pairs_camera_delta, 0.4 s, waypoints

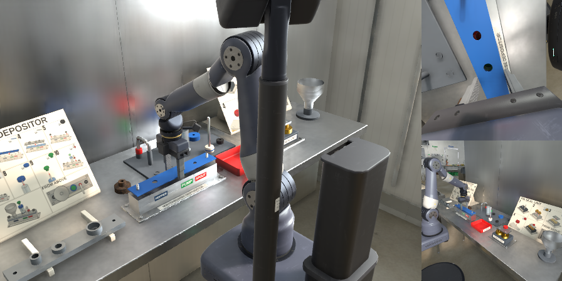R -117 98 1283, 3 89 45, 67 31 -67, 55. Base. Camera 1647, -2 -89 -45

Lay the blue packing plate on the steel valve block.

position x=+0 y=+13 z=+7 rotation rx=+0.1 ry=+0.2 rz=+0.1 grip=-10 | base forward=+0 left=+0 turn_left=+0.0
